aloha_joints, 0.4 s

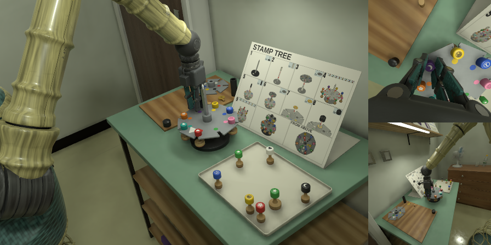R joints 146 -8 8 104 3 -42 3, 729 -92 109, 0 1 -100, 8 -100 -1, 20. Torso joints 499. Base. Camera -14 -983 779, 51 67 -54, 73 -67 -15
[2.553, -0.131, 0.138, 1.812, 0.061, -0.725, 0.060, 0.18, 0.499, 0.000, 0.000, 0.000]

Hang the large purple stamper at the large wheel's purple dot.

[2.549, -0.131, 0.138, 1.814, 0.061, -0.719, 0.060, 0.33, 0.499, 0.000, 0.000, 0.000]
